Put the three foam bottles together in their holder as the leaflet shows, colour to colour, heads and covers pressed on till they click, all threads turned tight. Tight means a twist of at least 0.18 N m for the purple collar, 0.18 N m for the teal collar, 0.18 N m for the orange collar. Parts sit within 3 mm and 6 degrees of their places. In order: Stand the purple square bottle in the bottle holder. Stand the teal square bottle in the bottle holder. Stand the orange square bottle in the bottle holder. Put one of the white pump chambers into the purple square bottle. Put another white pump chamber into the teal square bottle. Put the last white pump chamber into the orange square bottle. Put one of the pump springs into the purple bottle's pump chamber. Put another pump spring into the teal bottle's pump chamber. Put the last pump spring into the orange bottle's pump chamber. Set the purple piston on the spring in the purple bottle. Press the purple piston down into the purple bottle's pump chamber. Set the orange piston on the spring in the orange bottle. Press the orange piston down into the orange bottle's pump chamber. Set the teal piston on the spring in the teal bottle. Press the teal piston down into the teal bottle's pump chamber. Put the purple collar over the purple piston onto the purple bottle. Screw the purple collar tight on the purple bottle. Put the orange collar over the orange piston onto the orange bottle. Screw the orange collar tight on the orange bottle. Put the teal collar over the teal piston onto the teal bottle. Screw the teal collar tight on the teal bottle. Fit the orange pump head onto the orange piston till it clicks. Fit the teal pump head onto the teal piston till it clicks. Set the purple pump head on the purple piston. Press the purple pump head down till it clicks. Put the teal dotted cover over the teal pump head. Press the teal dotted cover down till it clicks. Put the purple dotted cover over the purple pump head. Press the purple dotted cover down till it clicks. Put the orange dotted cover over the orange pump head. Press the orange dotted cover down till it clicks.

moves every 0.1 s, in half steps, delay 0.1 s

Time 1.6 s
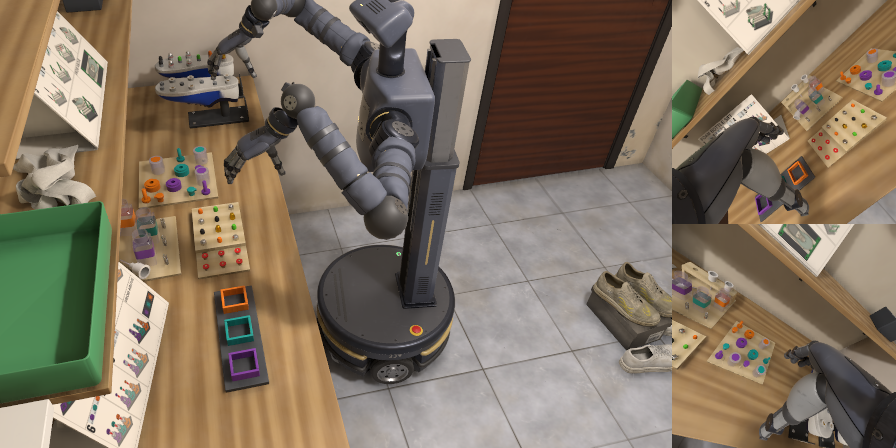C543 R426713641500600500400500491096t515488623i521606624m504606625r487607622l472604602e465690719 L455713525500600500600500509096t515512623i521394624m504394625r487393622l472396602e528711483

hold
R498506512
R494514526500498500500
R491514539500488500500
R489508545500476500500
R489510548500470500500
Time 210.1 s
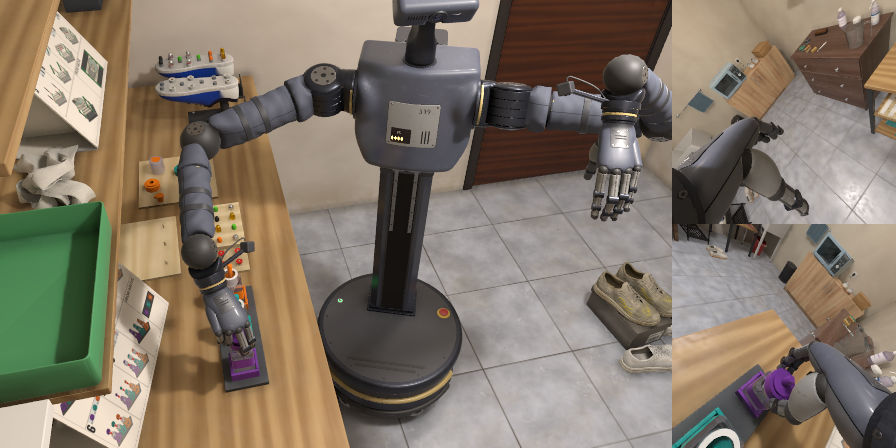C543 R449766444500600500557500418038t515520624i525573625m507573625r490540559l479540554e421701538 L624679466500600500515500599096t515512623i521394624m504394625r487393622l472396602e682677528

R502500501502564501500
R502500501500564500500m498478492r499501498l500501499
R500500500500568500500
R498498499500576500500
R498498499500582500500r500502499l500501499
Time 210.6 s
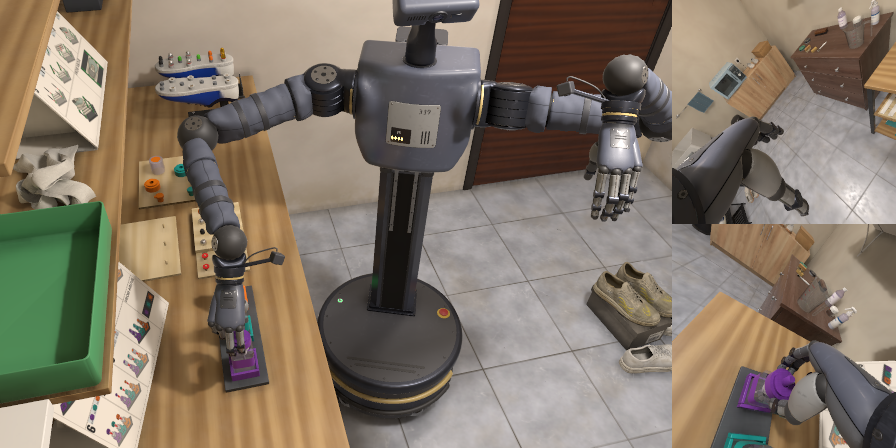C543 R449766444500600500500500400038t515520624i524573625m506573625r490541557l478541552e419698541 L624679466500600500515500599096t515512623i521394624m504394625r487393622l472396602e682677528

R500500500500590500500
R500500500500596500500e534512443
R501500498500598500500
R500498497502600501500
R498500499502600501500
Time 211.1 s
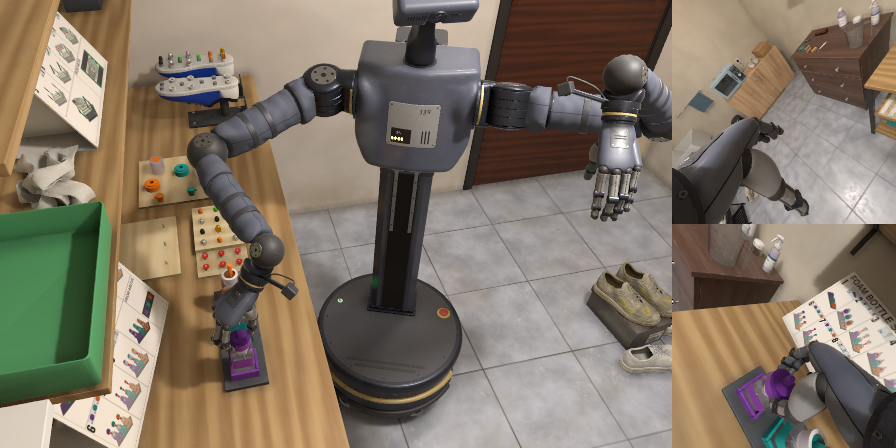C543 R449766444501600499419500442038t515520624i524573625m505573625r490543556l478542551e426703529 L624679466500600500515500599096t515512623i521394624m504394625r487393622l472396602e682677528

R500500500502596501500e562516434
R500500503502584501500
R500500500502566501500
R500500500501538498500
hold
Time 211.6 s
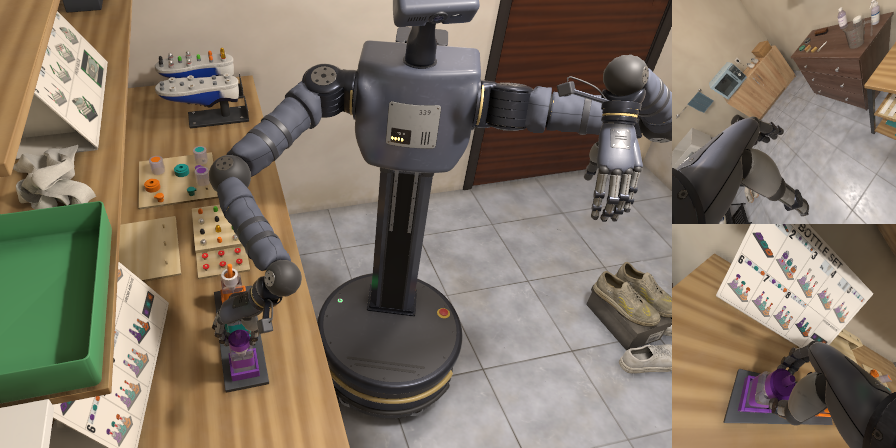C543 R449766443500600500401500513038t515519624i524573625m505573625r490543556l478542551e441707514 L624679466500600500515500599096t515512623i521394624m504394625r487393622l472396602e682677528

hold
hold
hold
R500502500t503530491i498484496m500484495
R500502500502496501500t501509499i499495499m500495499
R499502502500472500500t500499500i500501500m500501500
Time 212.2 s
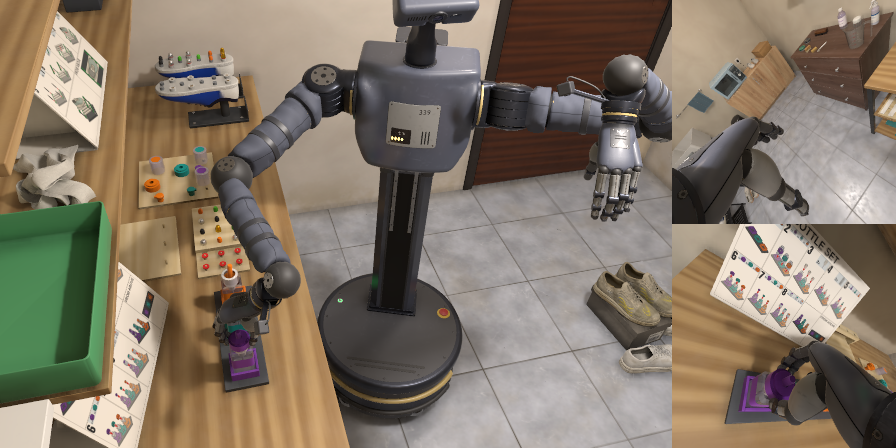C543 R449766444501600500401501515039t515519624i524573625m505573625r490543556l478542551e442708513 L624679466500600500515500599096t515512623i521394624m504394625r487393622l472396602e682677528

R500500500500444500500t500498500i500502500m500502500
R499500502500422500500t499498500i500504500m500504500e447480545
R499500502500410500500t499496500i500504500m500504500
R499500502498404499500t499493500i500507500m500508500r500499502l500500503
R500500500498402499500t500496500i500504500m501504500r500498506l501498505
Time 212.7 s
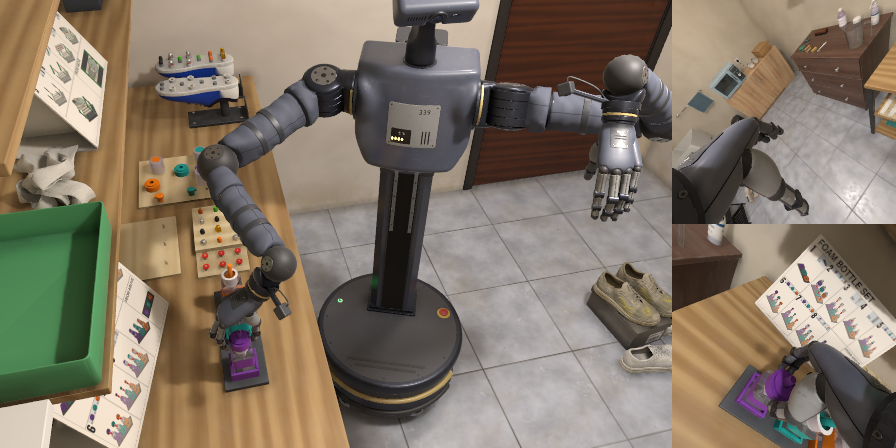C543 R449766444500600501408500461047t515515625i523577625m505577626r490543556l478542551e432704522 L624679466500600500515500599096t515512623i521394624m504394625r487393622l472396602e682677528

R500500500500400500500t500499500i500502500r500498504l501497506e452480567
R499498502500402500500r500497504l500499503
R500498500500410497500r500499505l500500502
R500500500500418497500t500501500l500500502e481474529
R498498499498424499500
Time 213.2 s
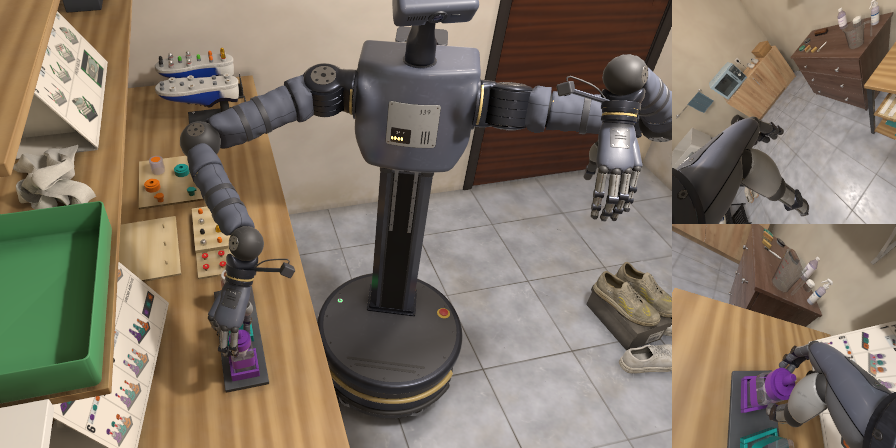C543 R449767444499600501475501403054t515512625i523581625m506581626r490539562l478540557e421700538 L624678466500600500515500599096t515512623i521394624m504394625r487393622l472396602e682677528

R497498497498430499500
R498500499500436497500r500500501l501500501
R498498499498436499500
R498498499498434499500
R501498498500434500500l500499501e517536480
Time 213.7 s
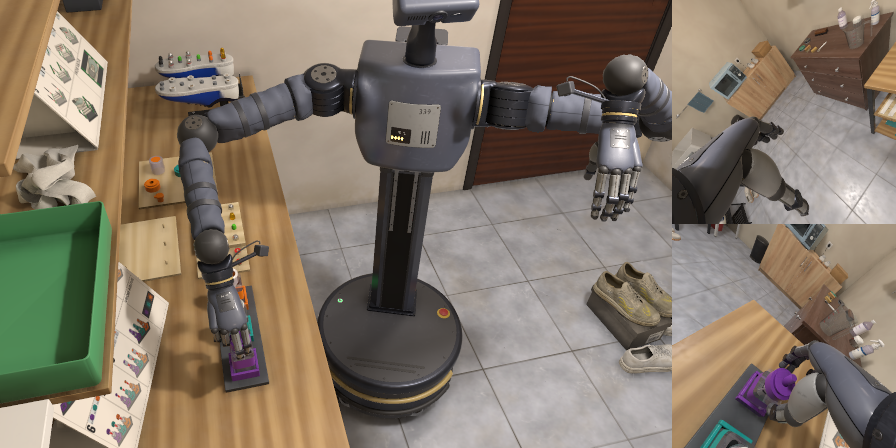C543 R449766444500600501540501408054t515512625i523581625m506581626r490540566l479540559e420698540 L624679466500600500515500599096t515512623i521394624m504394625r487393622l472396602e682677528

R501498498500434500500e524548474
R502502501500434500500
R502500501498446499500
R500500500498472499500
hold
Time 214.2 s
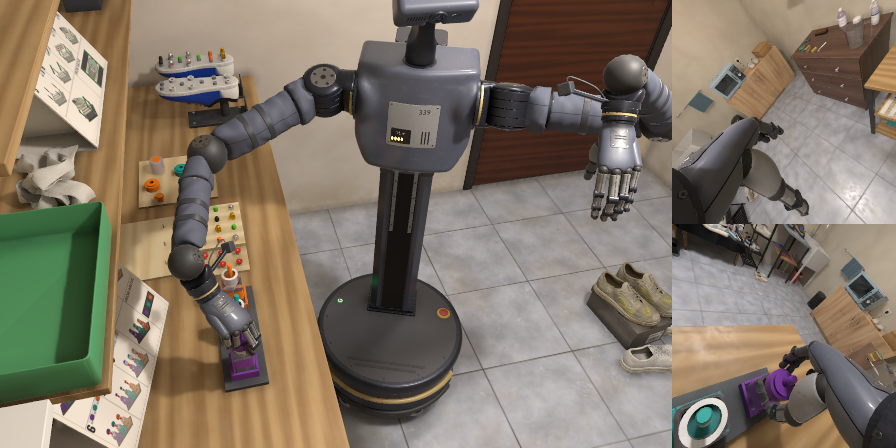C543 R449766444501600500584500446054t515512625i523581625m506581626r490540566l479539560e426706532 L624679466500600500515500599096t515512623i521394624m504394625r487393622l472396602e682677528

hold
hold
hold
Rt500503500i500497500m500496500
Rt500505500i500495500m500494500
hold
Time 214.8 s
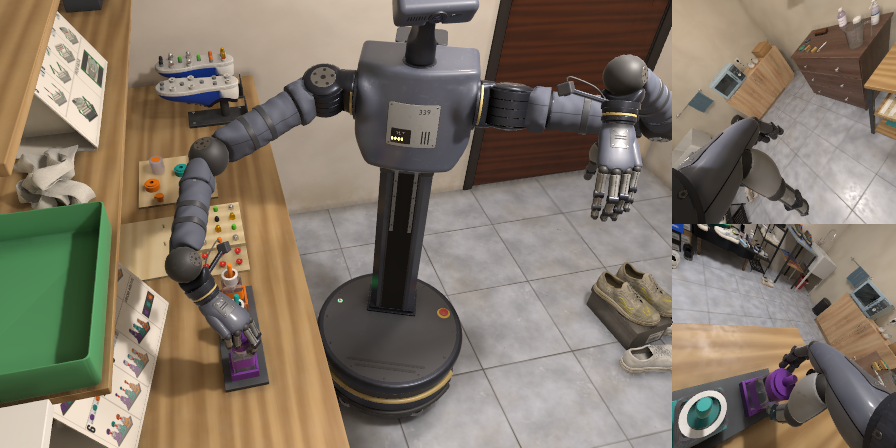C543 R449766444501600500586499448053t515513625i523581625m506580626r490540566l479539560e426707531 L624679466500600500515500599096t515512623i521394624m504394625r487393622l472396602e682677528

Rt500505500i500495500m500494500
Rt500504500i500495500m500494500
Rt500499500i500495500m500499500
Rt500505499i500498500m500497499
Rt502523495i499491498m500489496r500501498l500501498
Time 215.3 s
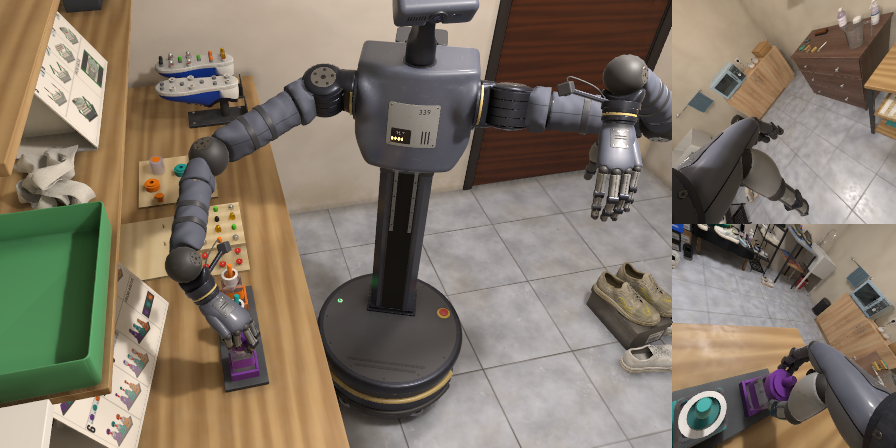C543 R449766444501600500586499448042t515516625i523574626m506574626r490540566l479539560e426707531 L624679466500600500515500599096t515512623i521394624m504394625r487393622l472396602e682677528

Rt503538488i498484496m499482493r500500497l501500497
Rt504540486i498481495m499480493l501500497
R500498500500502500500t503536488r500500497l501501497
R500498500502524501500t502533490i499482496m500482494r500500497l501500497
R500500500500552503500t502530491i499484496m501484494r500500497l500500498
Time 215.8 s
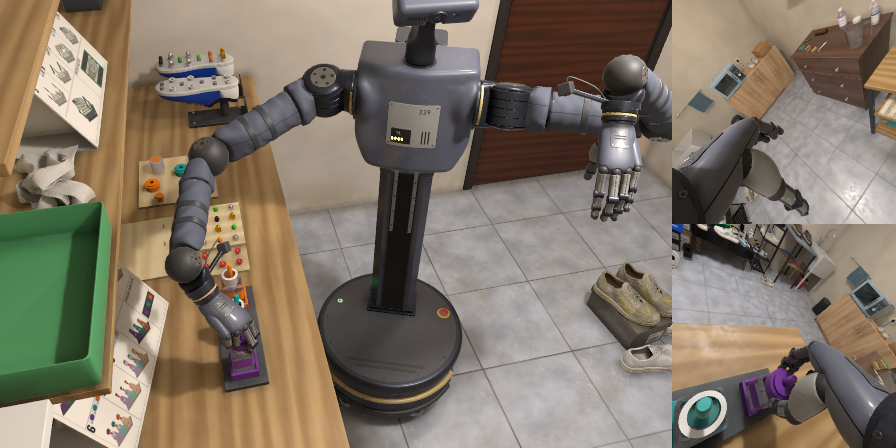C543 R449766444501600500585499448038t516520624i523573625m505572625r490540563l479539556e426707531 L624679466500600500515500599096t515512623i521394624m504394625r487393622l472396602e682677528

R499500502499566502500r500500497l500500498
R500498503498568499500t503532490i498484496m500483494l500500498
R500500503500570500500t503535489i497483496m499482494r500501497l500501498
R500500500500568500500t504538487i497481495m499480493l500501498
R500500500501568498500t505540485i497480494m499479492
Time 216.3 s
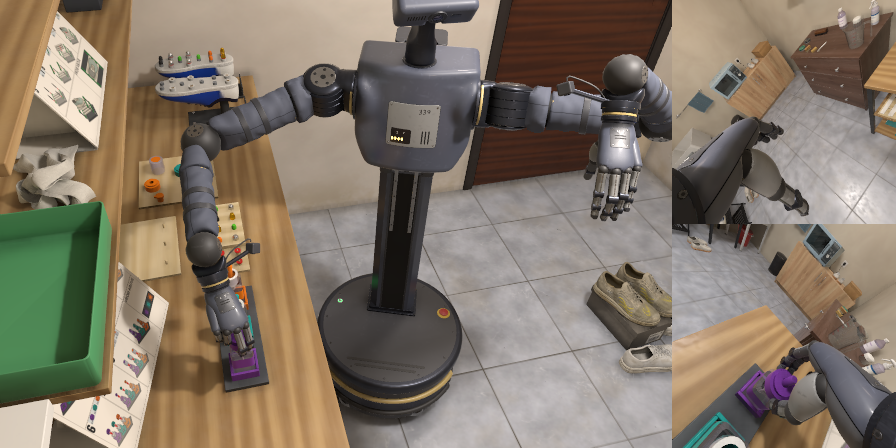C543 R449766444500600500543500410038t514519624i525573625m507573625r490540559l479540553e420703541 L624678466500600500515500599096t515512623i521394624m504394625r487393622l472396602e682677528

R502500501501568498500t506542484i497479494m499478491r499501499l500501499
R500500500500574500500
R498498499500582500500r499501499l500501499
R498498499502588501500
R501500498502594501500
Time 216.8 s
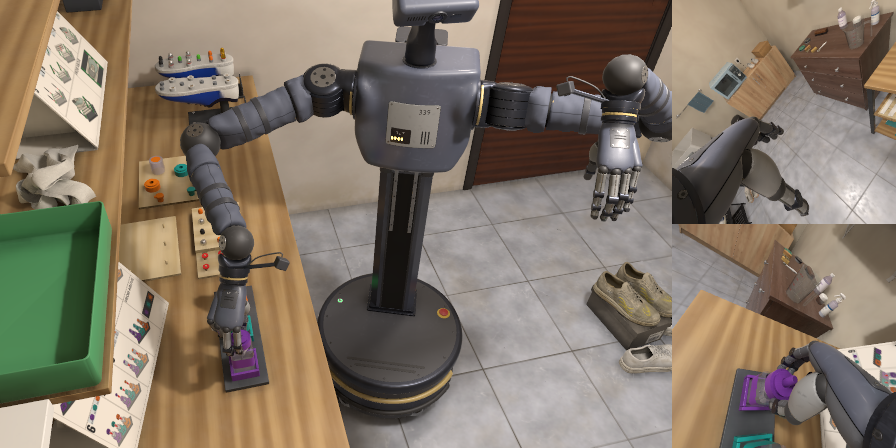C543 R449766444501600500476500403038t515519624i524573625m506572625r490541557l478541551e421704540 L624678466500600500515500599096t515512623i521394624m504394625r487393622l472396602e682677528

R501500498500600500500r500502499
R500500500500600500500e550520433
R500498500502600501500
R498498499502600501500
R500500500502590501500
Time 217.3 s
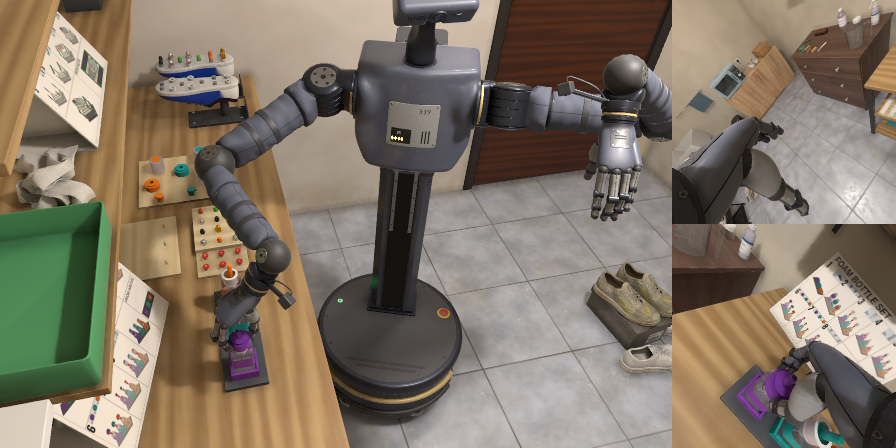C543 R449766444501600499409500460038t515519624i524573625m506572625r490543556l478542551e432710525 L624678466500600500515500599096t515512623i521394624m504394625r487393622l472396602e682677528

R502502501502576501500e555508449
R500502503502548501500t505541484m500479492
R499500502502518501500t504534489i498483495m500483494
Rt504530491i498485496m500484495
Rt505534489i498483495m499483494
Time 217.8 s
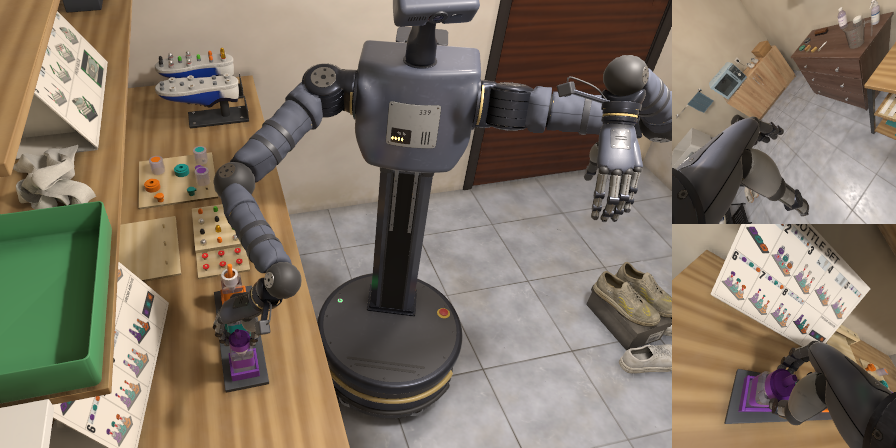C543 R449766444500600500401500515038t515519624i524573625m507572625r490543556l478542551e443713514 L624679466500600500515500599096t515512623i521394624m504394625r487393622l472396602e682677528

Rt505539487i497481495m499480493
Rt505537487m499481493
Rt502517497i499492499m500491498
Rt500499500i501500500m501500500
Rt500498500i501502500m501502500
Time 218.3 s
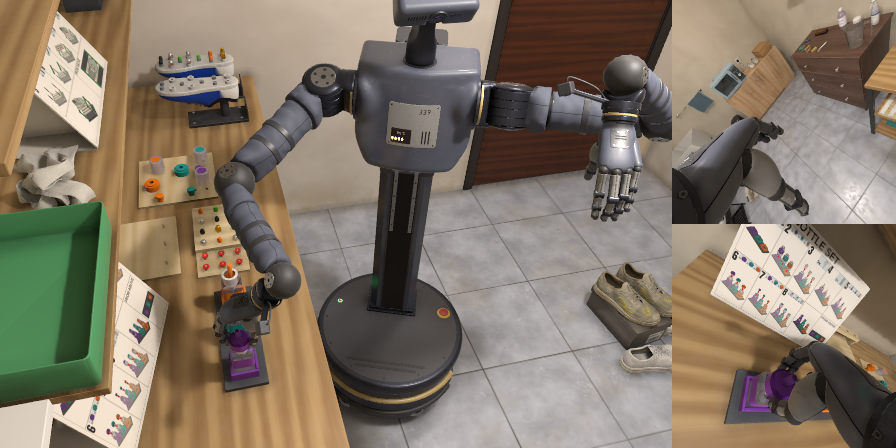C543 R449766444500600500401500514039t515519624i524573625m506572626r490543556l478542551e443713514 L624679466500600500515500599096t515512623i521394624m504394625r487393622l472396602e682677528

Rt500497500i500503500m500503500
Rt500497500i500504500m500504500
Rt500493500i499507500m500507500r500499502l500499501
Rt500496500i500505500r500498506l501498506
Rt500498500r500499504l500499504
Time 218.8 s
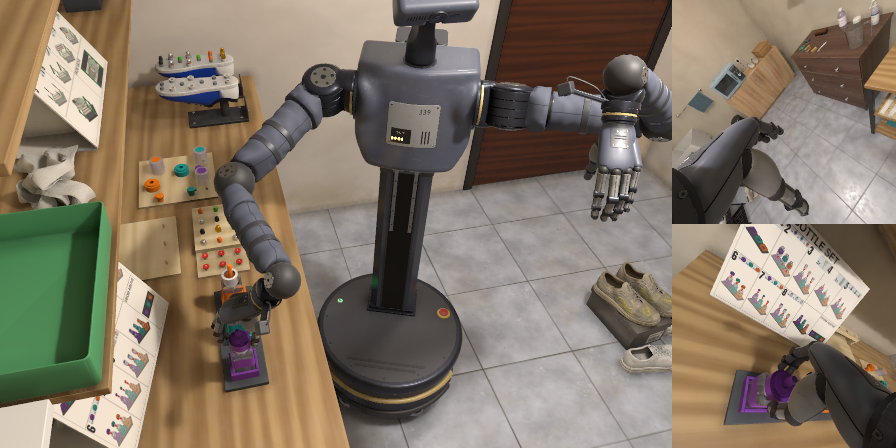C543 R449766444500600500401500515050t515513625i524578626m507578626r490543556l478542551e443712514 L624679466500600500515500599096t515512623i521394624m504394625r487393622l472396602e682677528

Rt500501500m500501500r500497504l500499503
Rr500498504l501498503
Rt500501500i499500500
hold
Rr500500502l500500501
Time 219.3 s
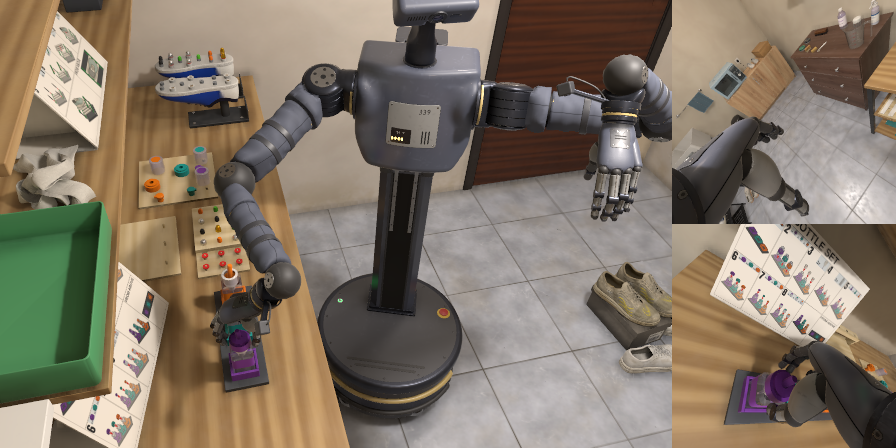C543 R449766444500600500401500515054t515512625i524581626m507582626r490539563l479538557e443712514 L624679466500600500515500599096t515512623i521394624m504394625r487393622l472396602e682677528

Rl500501501
hold
Rr500501501l500501501e498488496
Re494474495
R500498500e494466492
Re495460491
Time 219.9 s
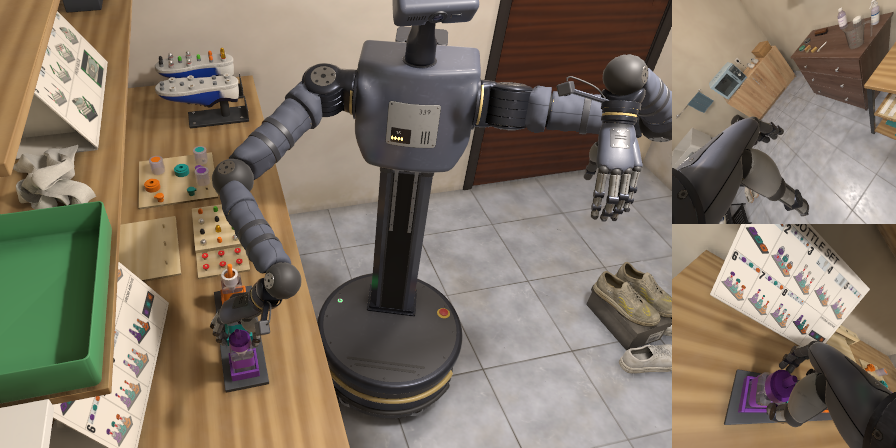C543 R449767444500600500401500515054t515512625i523581625m507582626r490540566l478539559e442710514 L624679466500600500515500599096t515512623i521394624m504394625r487393622l472396602e682677528

Re497458487
Re499460489
Re500462490
hold
hold
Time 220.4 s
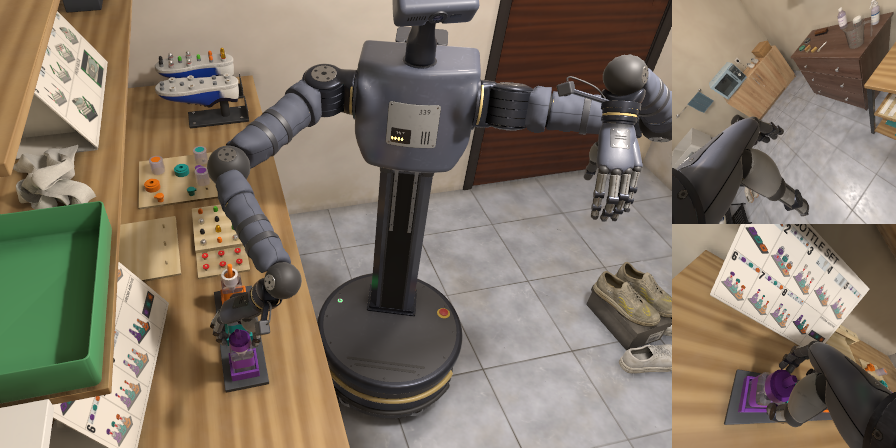C543 R449766444499600500401500515054t515512625i523581625m507582626r490540566l478539559e442699511 L624679466500600500515500599096t515512623i521394624m504394625r487393622l472396602e682677528

R500500500
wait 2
R500502500500474500500
R500502500500444500500e464482528
R499500502500422500500
R499500502500408500500
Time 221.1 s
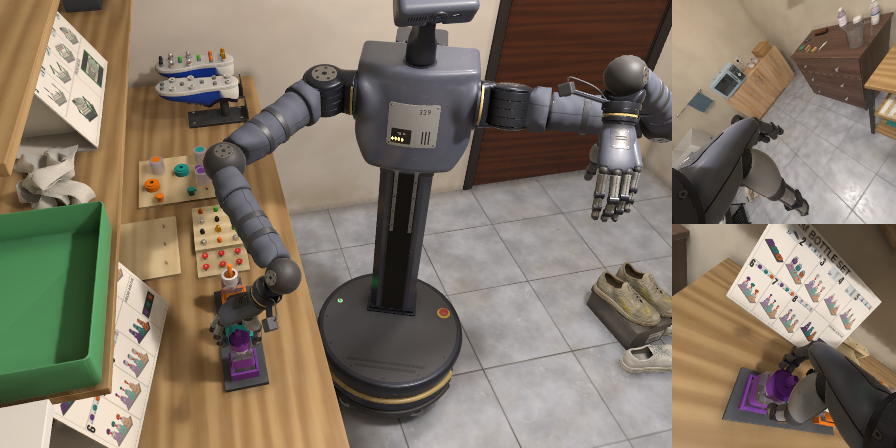C543 R449767443500600500400500494054t515512625i523581625m507582626r490540566l478539559e438697514 L624679466500600500515500599096t515512623i521394624m504394625r487393622l472396602e682677528

R499500502501402498500
R499498502500402497500e445484569
R500498500498402499500
R500500500498404499500e463484558
R500500500498412499500
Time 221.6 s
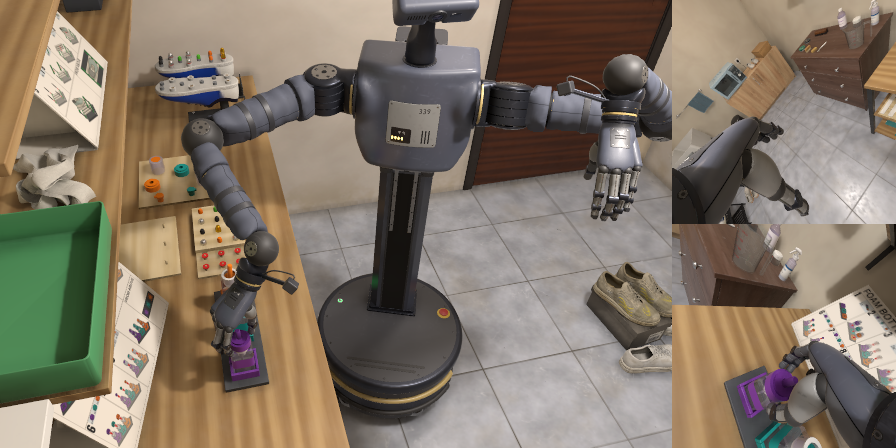C543 R449767444500600501443501418054t515512625i523581625m507582626r490540566l478539559e424693531 L624678466500600500515500599096t515512623i521394624m504394625r487393622l472396602e682676528

R498498499498422499500e484480526
R498500499500430500500
R498498499500438500500
R497498500498444499500
R497500500498444499500
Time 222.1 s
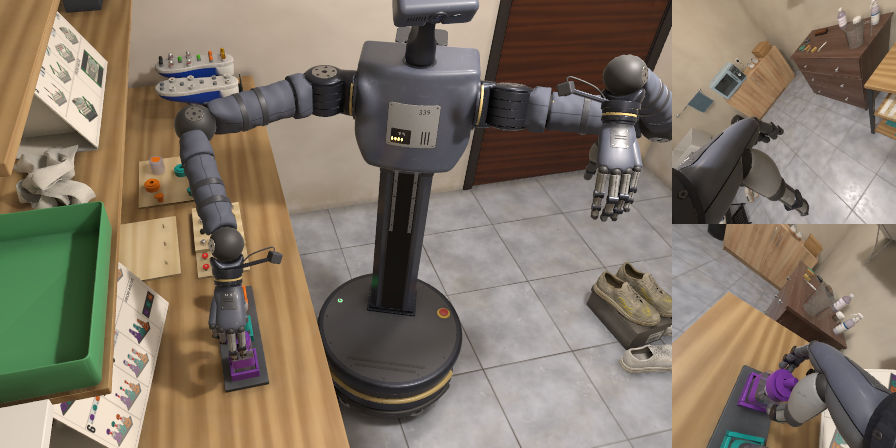C543 R449767444500600501512501401054t515512625i523581625m507582626r490540566l478539559e420689537 L624679466500600500515500599096t515512623i521394624m504394625r487393622l472396602e682677528

R498500499500442500500
R501500498500438500500e508548494
R503500500500436500500e513562490
R500502503500436500500
R500500500500434500500
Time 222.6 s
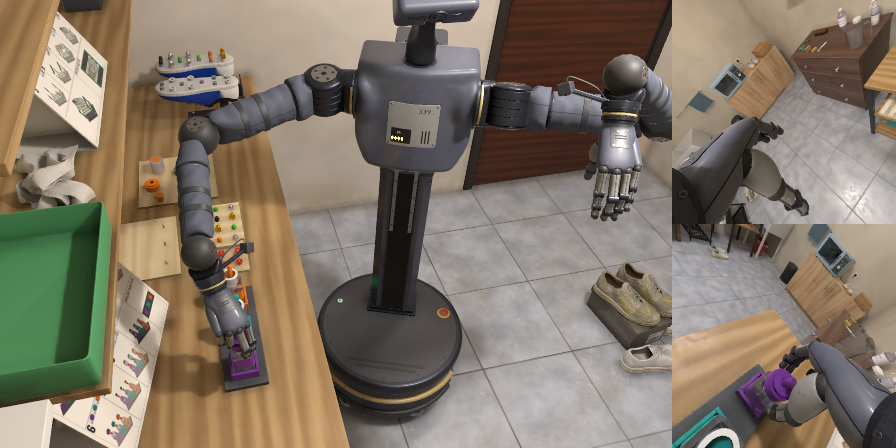C543 R449767444500600500563500422054t515512625i523581625m507582626r490540566l478539559e421698536 L624678466500600500515500599096t515512623i521394624m504394625r487393622l472396602e682677528

R501498498498450499500
hold
R499500502500496500500
hold
Rt500501500i500499500m500498500
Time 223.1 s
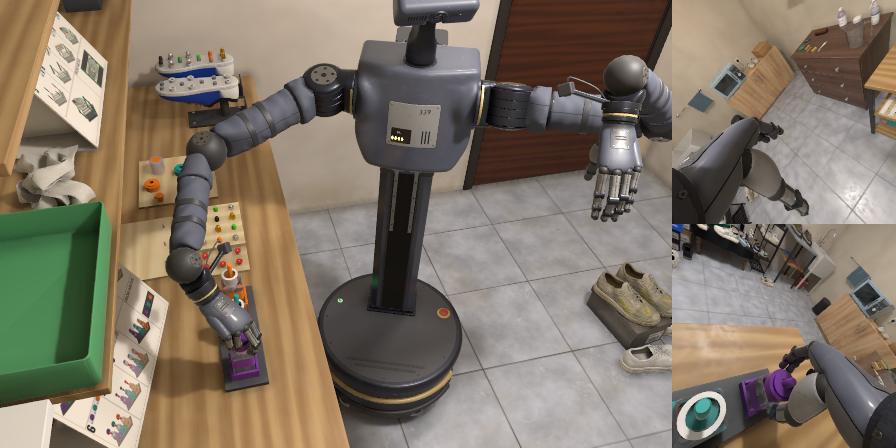C543 R449767444501600500586499448054t515512625i523581625m507582626r490540566l478539559e426702530 L624679466500600500515500599096t515512623i521394624m504394625r487393622l472396602e682677528

Rt500505500i500495500m500494500
hold
Rt500505500i500495500m500494500
Rt500504500i500495500m500494500
Rt500504500i500495500m500494500
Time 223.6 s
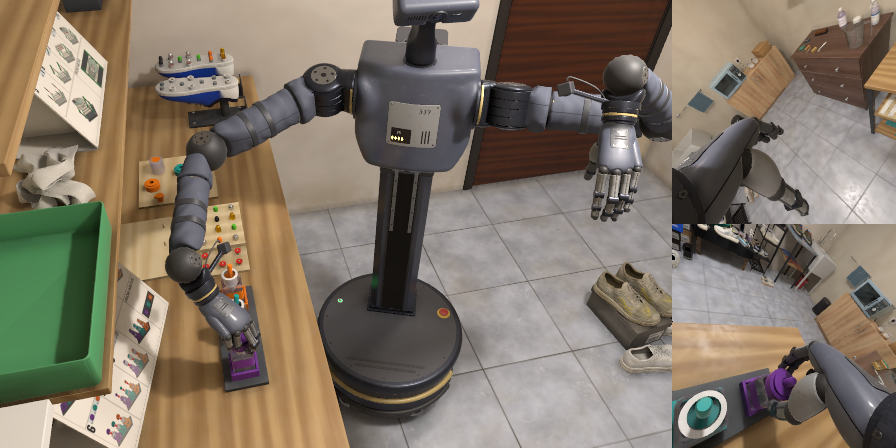C543 R449767444501600500585500448044t515517625i523576626m507576626r490540566l478539559e426702530 L624679466500600500515500599096t515512623i521394624m504394625r487393622l472396602e682677528

Rt500501500i500499500m500498499
R500500500t501518497i500493499m499492497r500500498l501500499
Rt503534490i499485496m499485494r500500497l501500497
Rt504543484i498480494m499480492
Rt504540485i498480494m499479492r500500497l501500497
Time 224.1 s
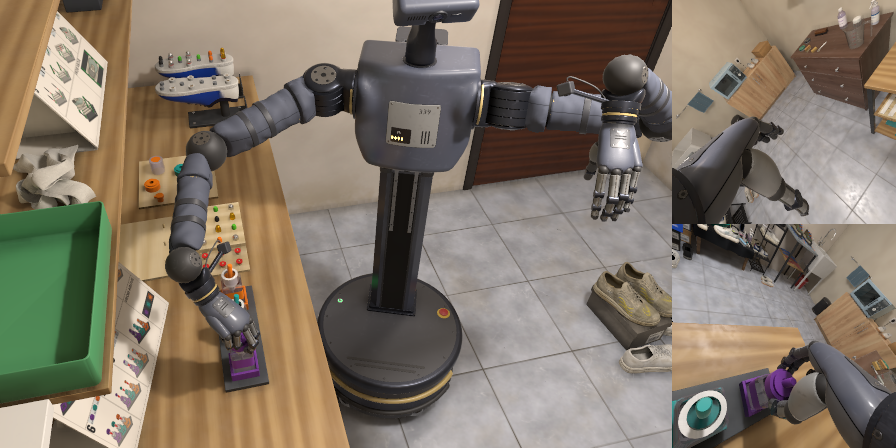C543 R449767444500600500585500448039t515519624i524574626m506573625r490540564l479539558e426702530 L624679466500600500515500599096t515512623i521394624m504394625r487393622l472396602e682677528

R500500500500516500500t504541484i497477494m500477491r500500497
R500500500502544501500l501501498
R502498501500560500500r500500497l500500498
R499498502499564502500
R499500502499566502500r500501497l500500498
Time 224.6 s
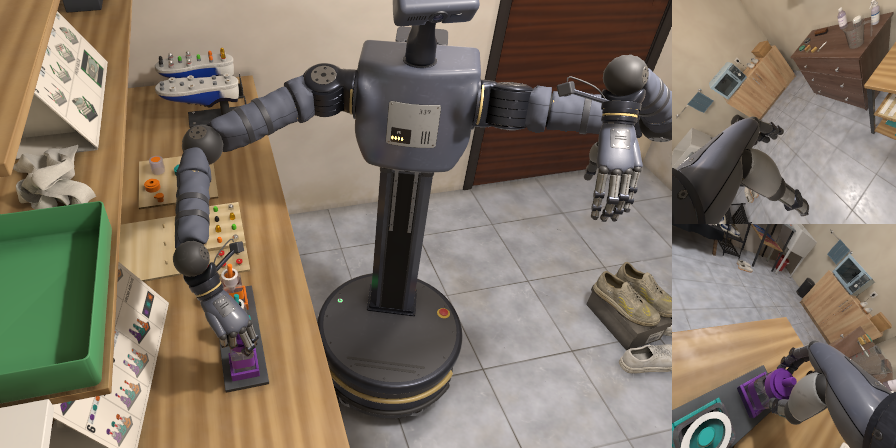C543 R449767444500600501568500427038t515520624i524573625m507573625r490540560l479540554e422700535 L624679466500600500515500599096t515512623i521394624m504394625r487393622l472396602e682677528

R500500500500566500500e487470515
R502500501501562498500
R502500501501558498500r500501498l500501499e498480499
R500500500500560500500
R500500500500568500500
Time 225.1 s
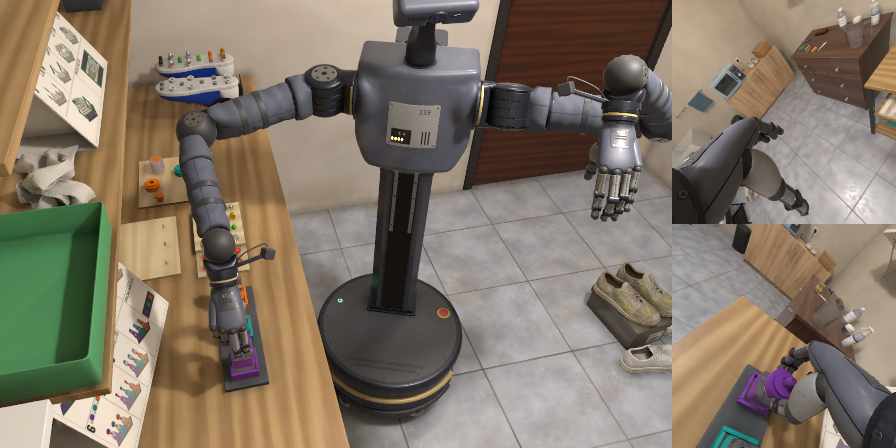C543 R449767444500600501516501401038t515520624i524573625m507573625r490541557l479540552e419694539 L624678466500600500515500599096t515512623i521394624m504394625r487393622l472396602e682677528

R500498500500576500500t506541484r499501499l500501499
R498498499500584500500
R498500499500592500500e529508449
R501500498502598501500
R501498498502600501500
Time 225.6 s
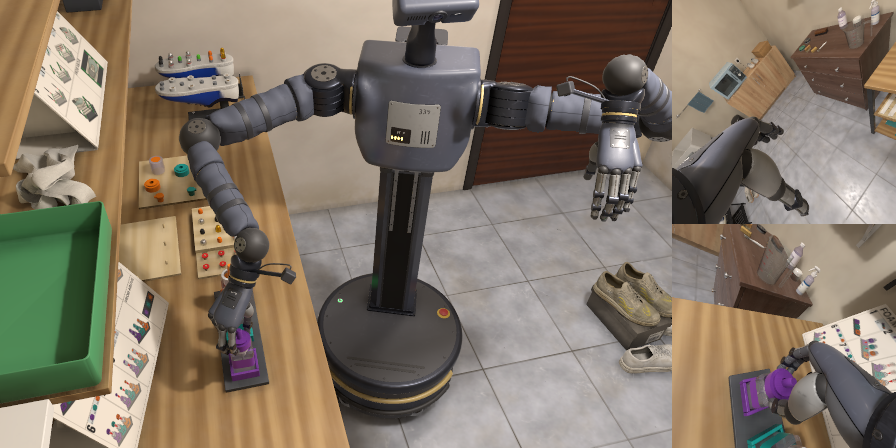C543 R449767444501600500446500416038t516520624i524573625m507573625r490542556l478542551e423696533 L624679466500600500515500599096t515512623i521394624m504394625r487393622l472396602e682677528

R500498500502600501500
R500500500502600501500e562516432
R500500500502592501500
R500498500502578501500
R499500502500550500500
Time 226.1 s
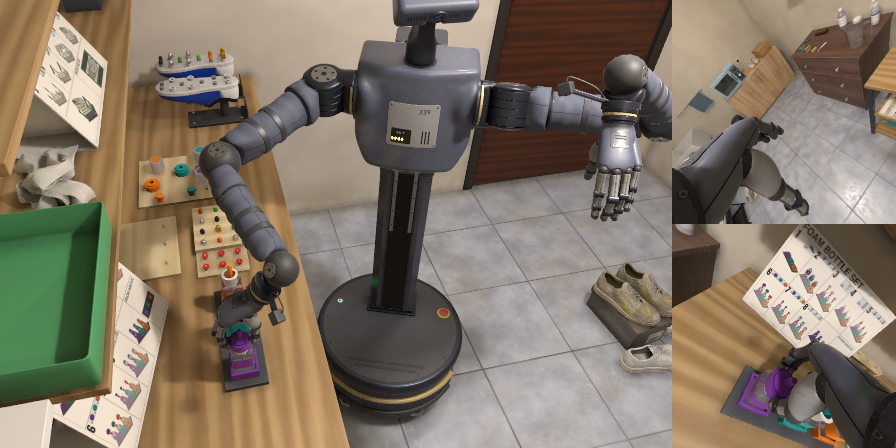C543 R449767444500600500400500492038t515520624i524573626m507573625r490542556l478542551e437701515 L624679466500600500515500599096t515512623i521394624m504394625r487393622l472396602e682677528

R499500502500522500500
Rt510542484m498477492r500501500
hold
Rt512543483
hold
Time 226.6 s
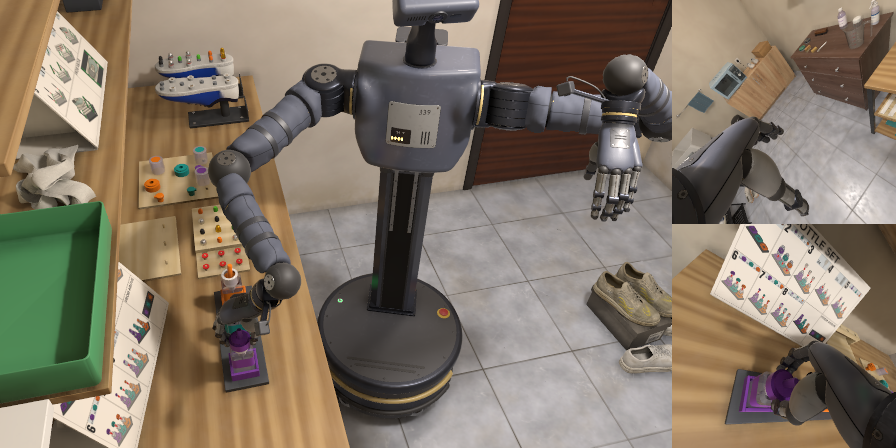C543 R449767444500600500401500515038t511519624i525572625m507573626r490543556l478542551e442702512 L624679466500600500515500599096t515512623i521394624m504394625r487393622l472396602e682677528

R500500500500516500500
R500500500500540500500
R500500500500540500500
R500500500500522500500t514543483i496479493m498477491
R500500503
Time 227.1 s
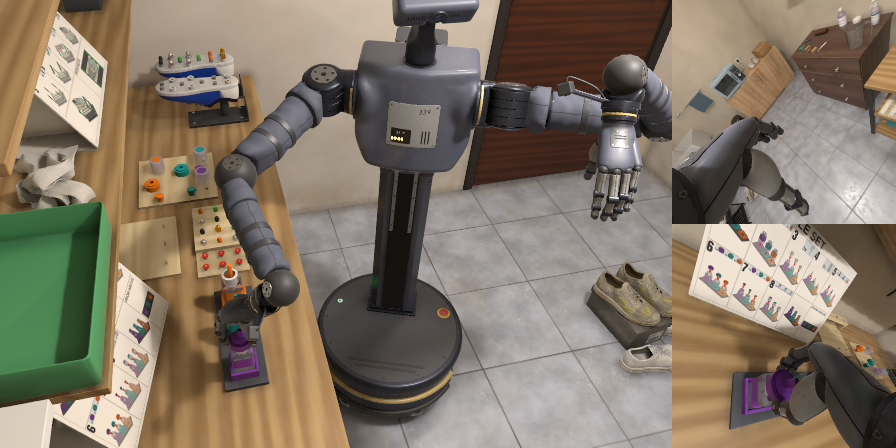C543 R449767443500600500406500533038t509520624i525572625m507573626r490543556l478542551e446704509 L624679466500600500515500599096t515512623i521394624m504394625r487393622l472396602e682677528

hold
Rt518543483
Rt517540486i497481495m499479492
Rt508519496i498491498m500490497
Rt499500500i499500500m500501500
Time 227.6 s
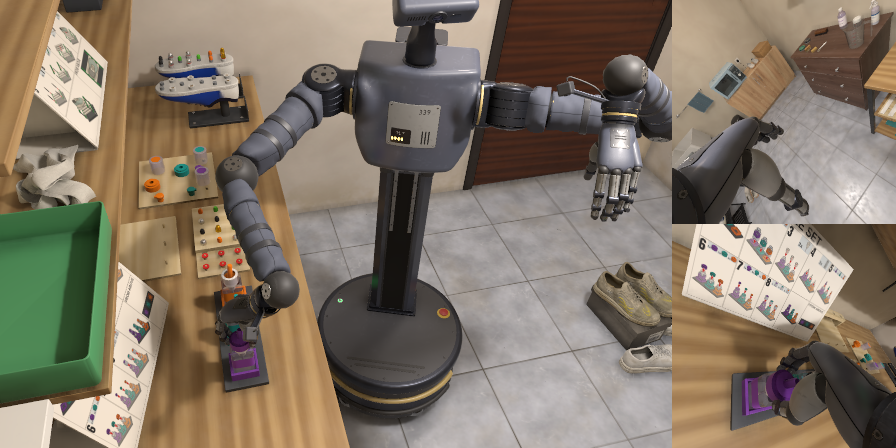C543 R449767444500600500406500535038t510519624i525571625m506573626r490543556l478542551e446704509 L624679466500600500515500599096t515512623i521394624m504394625r487393622l472396602e682677528

Rt499498500i500502500m500502500
Rt500498500i500503500m500503500
Rt501497500i500504500m500503500
Rt503492500i499509500m500508500r500499502l500499501
Rt505492500i499510500m500507499r500499504l501498505
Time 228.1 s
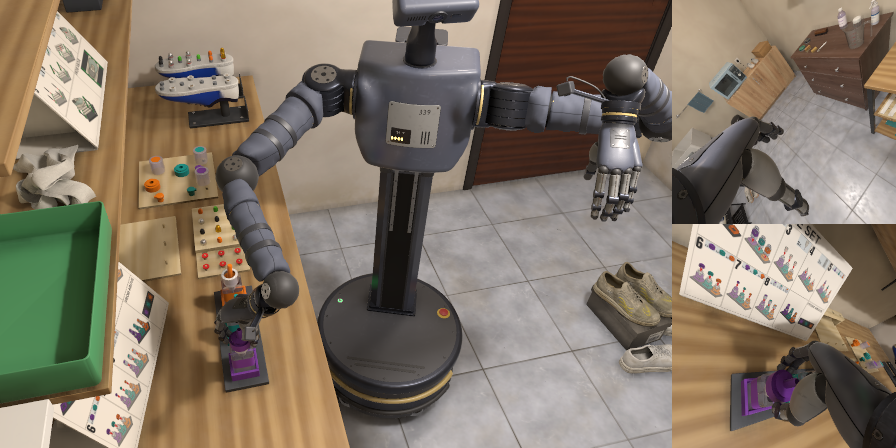C543 R449767444500600500407500536045t508516624i525575625m506576626r490543556l478542551e446704509 L624679466500600500515500599096t515512623i521394624m504394625r487393622l472396602e682677528

Rt505496500i499506500r500497505l500499504
Ri500501500r500499506l500499503
R500498500t502501500l500500502
R500486500r500501503
R500468500r500500502l501500502e494476498
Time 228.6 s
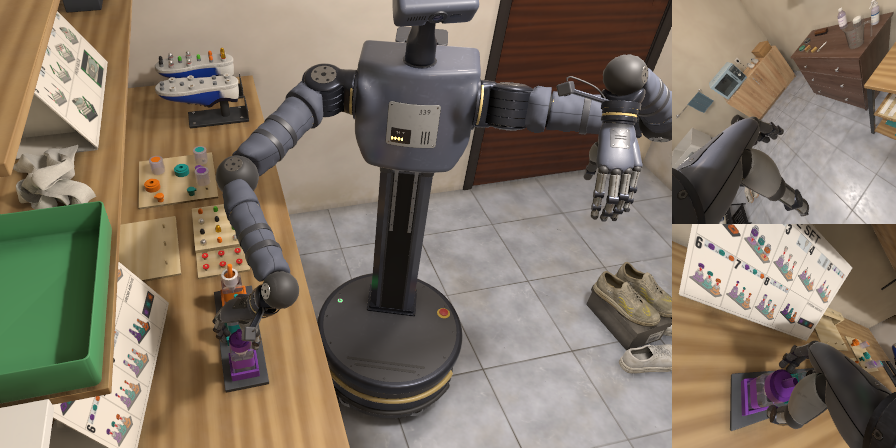C543 R449767444500600500407500537058t514510624i524583626m507583625r490541563l478540556e446704509 L624679466500600500515500599096t515512623i521394624m504394625r487393622l472396602e682677528

R497456510497500497500r500500502e477474512
R491450524493498496500l500500502e457478530
R481456552484498494500r500499501l500500502e427482564
R471464582475498490500e402488600
R461474600470498486500e397488625
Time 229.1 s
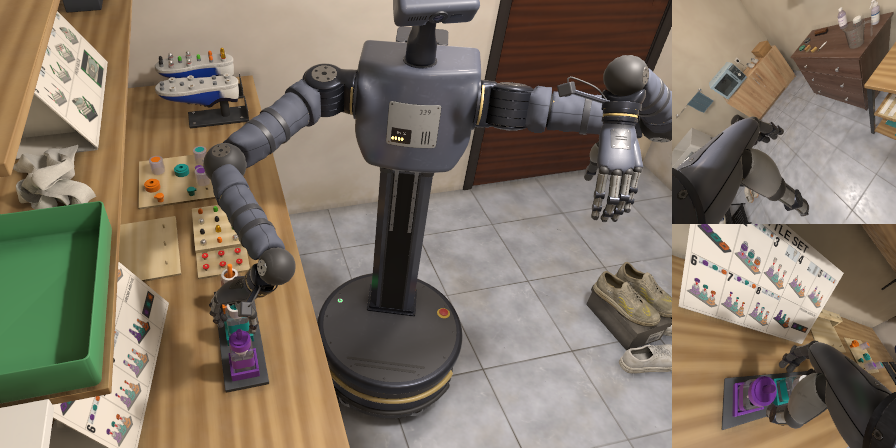C543 R447756449502600493407505535058t515510624i524583626m507583625r490541566l478540558e436698516 L625679466500600500515500599096t515512623i521394624m504394625r487393622l472396602e682677528

R460480605470498486500
R460486605472496487500
R459494603473496488500
R457498602476498491500
R456500601479498491500
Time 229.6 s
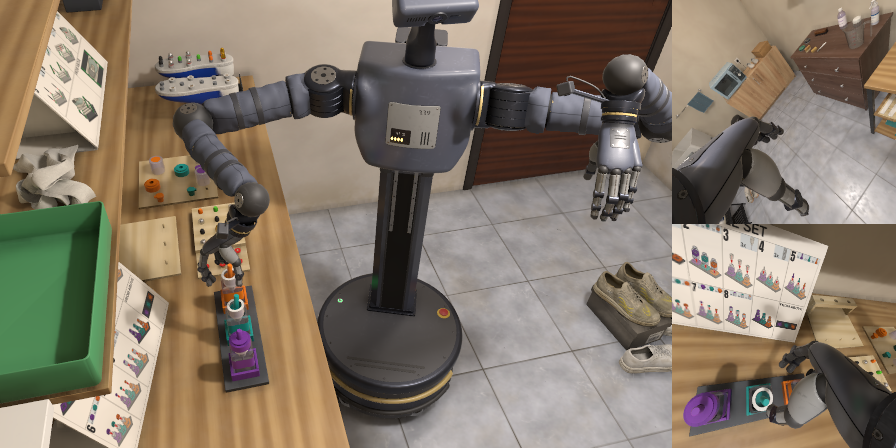C543 R437751476514593466407524529058t515510624i524583626m507583625r490540566l478540559e414695554 L624679466500600500515500599096t515512623i521394624m504394625r487393622l472396602e682677527

R451504600484500492500
R450508599488502493500
R448512594491504495500
R445514589495508496500
R441516587501512498500
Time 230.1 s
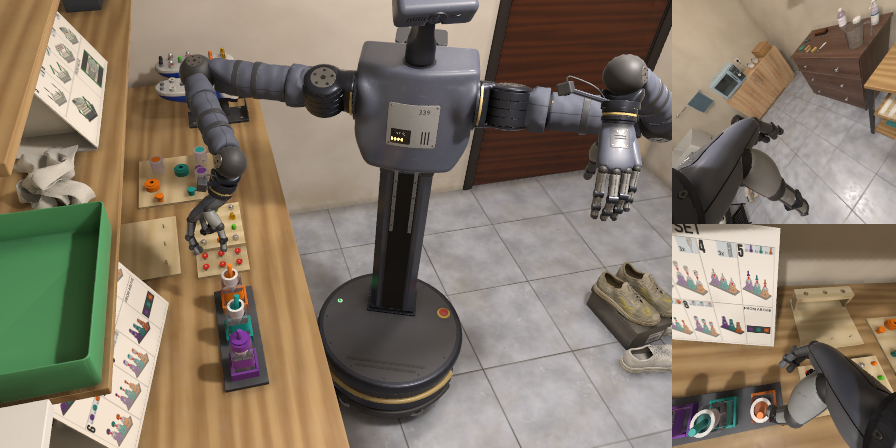C543 R424752503520586452410535525058t515510624i524583626m507583625r490540566l478540559e414683593 L624678466500600500515500599096t515512623i521394624m504394625r487393622l472396602e682677527

R438520584507514498500e528472570
R435524581511516499500
R435526579514520501500
R436528577517522501500
R436528574520524501500
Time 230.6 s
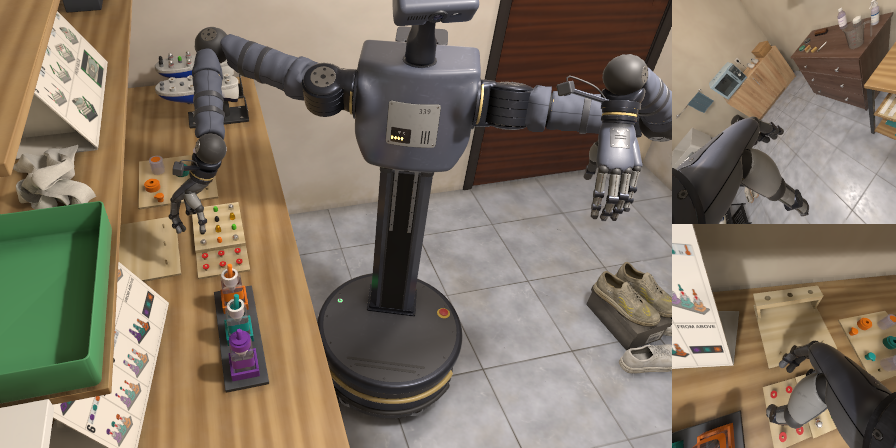C543 R407758526514588455415534540058t515510624i524583626m507583625r490540566l478540559e421675611 L624678466500600500515500599096t515512623i521394624m504394625r487393622l472396602e682677528

R435528576523526501500
R435528576524526499500
R436528577523528498500
R439528577523530498500
R441524581521530499500e495506491
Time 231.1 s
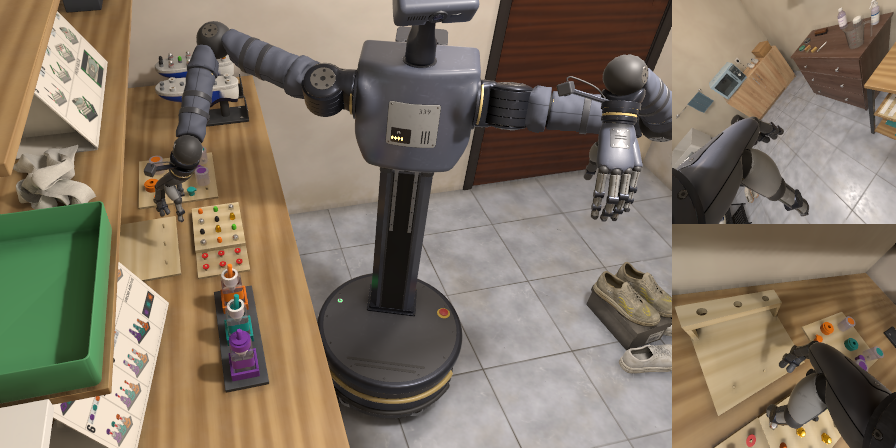C543 R389766548506596471428524565058t515510624i524583626m507583625r490540566l478540559e422672611 L624679466500600500515500599096t515512623i521394624m504394625r487393622l472396602e682677528

R444522583520530498500e497506495
R447520586517530498500e497504495
R449518587516530500500e497504495
R450516591514530499500
R452516593514530499500
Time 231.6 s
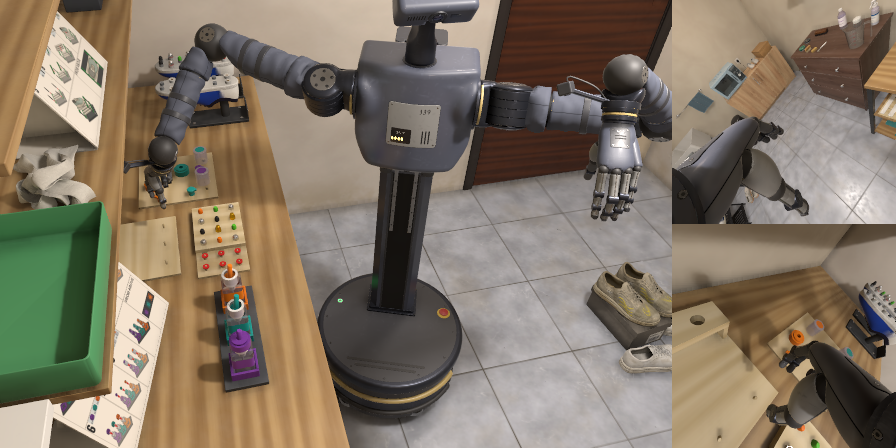C543 R374772572502599487450512586058t515510624i524583626m507583625r490540566l478540559e421673610 L624678466500600500515500599096t515512623i521394624m504394625r487393622l472396602e682677528

R455514592513532500500
R456514594510532500500
R460514592507530501500
R463516589507528501500
R473518571506522502500
